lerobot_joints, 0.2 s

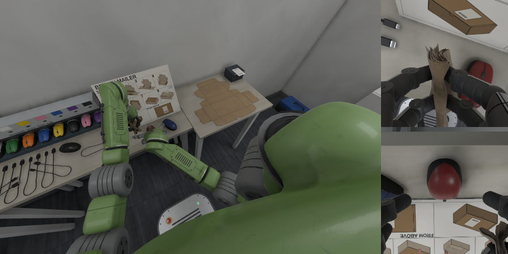R joints -32 -40 75 69 -2 -76 -36, 535 -22 858, 72 2 -70, -3 100 0, 77, tips 18 -43 146, 18 50 147, -18 95 135, -18 -71 147. L joints -17 13 60 40 126 134 -107, 599 54 900, 14 3 -99, 29 -96 1, 2, tips 19 2 147, 18 -16 147, -18 -12 147, -18 6 147. Torso joints 653. Base. Camera 95 -33 1488, 49 -26 -83, -46 -89 0
{"right_j1.pos": -32.0, "right_j2.pos": -40.0, "right_j3.pos": 75.1, "right_j4.pos": 69.2, "right_j5.pos": -2.1, "right_j6.pos": -76.3, "right_j7.pos": -35.5, "right_grip.pos": 61, "right_thumb_x.pos": 18.4, "right_thumb_y.pos": -43.0, "right_thumb_z.pos": 146.1, "right_index_x.pos": 18.4, "right_index_y.pos": 49.6, "right_index_z.pos": 146.9, "right_middle_x.pos": -18.4, "right_middle_y.pos": 94.6, "right_middle_z.pos": 135.0, "right_ring_x.pos": -18.4, "right_ring_y.pos": -70.6, "right_ring_z.pos": 146.8, "left_j1.pos": -17.4, "left_j2.pos": 13.5, "left_j3.pos": 59.9, "left_j4.pos": 39.9, "left_j5.pos": 125.9, "left_j6.pos": 134.2, "left_j7.pos": -106.8, "left_grip.pos": 2, "left_thumb_x.pos": 19.1, "left_thumb_y.pos": 1.7, "left_thumb_z.pos": 147.1, "left_index_x.pos": 18.4, "left_index_y.pos": -16.2, "left_index_z.pos": 146.6, "left_middle_x.pos": -18.4, "left_middle_y.pos": -12.0, "left_middle_z.pos": 146.9, "left_ring_x.pos": -18.4, "left_ring_y.pos": 6.1, "left_ring_z.pos": 147.1, "t1.pos": 653.5, "forward.pos": 0.0, "left.pos": 0.0, "turn_left.pos": 0.0}

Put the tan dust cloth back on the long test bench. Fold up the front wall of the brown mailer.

{"right_j1.pos": -30.6, "right_j2.pos": -38.1, "right_j3.pos": 81.9, "right_j4.pos": 65.0, "right_j5.pos": 9.2, "right_j6.pos": -90.8, "right_j7.pos": -34.8, "right_grip.pos": 60, "right_thumb_x.pos": 18.4, "right_thumb_y.pos": -43.4, "right_thumb_z.pos": 146.0, "right_index_x.pos": 18.4, "right_index_y.pos": 49.2, "right_index_z.pos": 146.9, "right_middle_x.pos": -18.4, "right_middle_y.pos": 94.4, "right_middle_z.pos": 135.2, "right_ring_x.pos": -18.4, "right_ring_y.pos": -70.5, "right_ring_z.pos": 146.9, "left_j1.pos": -12.3, "left_j2.pos": 14.9, "left_j3.pos": 62.7, "left_j4.pos": 36.3, "left_j5.pos": 121.8, "left_j6.pos": 139.9, "left_j7.pos": -107.2, "left_grip.pos": 0, "left_thumb_x.pos": 18.1, "left_thumb_y.pos": -16.3, "left_thumb_z.pos": 136.1, "left_index_x.pos": 18.4, "left_index_y.pos": 9.8, "left_index_z.pos": 134.6, "left_middle_x.pos": -18.4, "left_middle_y.pos": 14.9, "left_middle_z.pos": 132.9, "left_ring_x.pos": -18.4, "left_ring_y.pos": -19.9, "left_ring_z.pos": 132.1, "t1.pos": 653.5, "forward.pos": 0.1, "left.pos": 0.2, "turn_left.pos": 0.0}
